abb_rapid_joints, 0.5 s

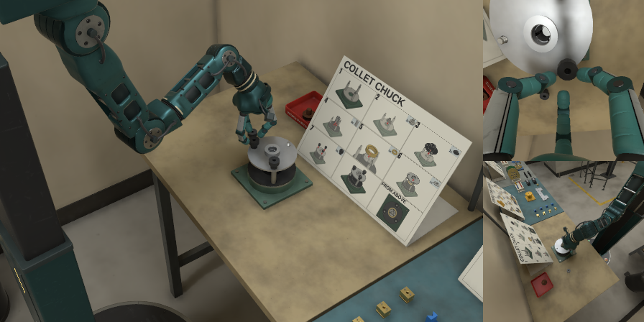R joints -9 12 99 -30 -83 -134, 488 8 972, 0 -1 -100, -76 65 0, 29, tips 0 -20 152, 25 15 154, -16 9 151. Torso joints 836. Base. Camera -265 -998 2101, 41 58 -70, 81 -59 -1
MoveAbsJ [-9.0,11.7,98.9,-29.7,-83.1,-134.5], vmax, fine, tool0;
g_MoveTo 28.8;
Set_thumb [0.0,-20.3,152.3];
Set_index [25.2,14.5,154.5];
Set_middle [-16.2,9.4,151.5];
Set_torso [836.2];
Set_base [0.0,0.0,0.0];

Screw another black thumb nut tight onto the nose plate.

MoveAbsJ [-7.0,5.1,108.1,-28.5,-84.2,-136.9], vmax, fine, tool0;
g_MoveTo 23.3;
Set_thumb [0.0,-20.0,151.9];
Set_index [16.5,9.4,150.9];
Set_middle [-17.1,9.9,151.9];
Set_base [0.4,0.0,0.1];
